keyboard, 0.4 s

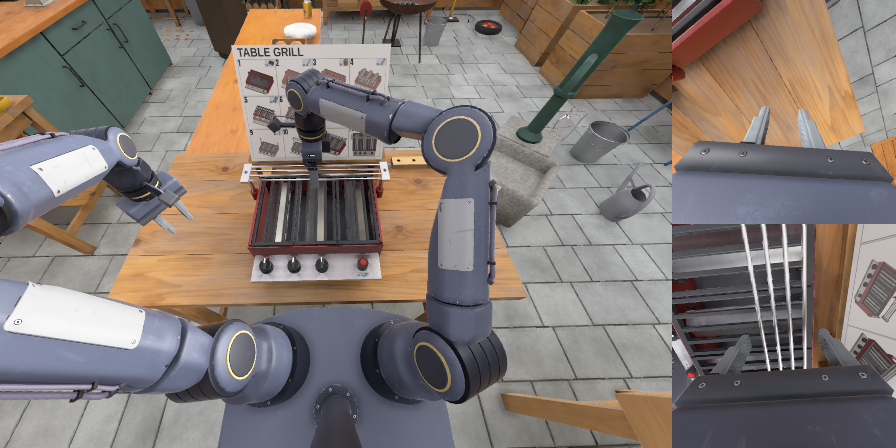R -59 493 485, 0 100 0, -2 0 100, 90. L -386 493 312, 0 100 0, -54 0 -84, 37. Base. Camera 1503, 0 85 53, 100 0 0

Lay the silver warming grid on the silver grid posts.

R> d25 r34 s22
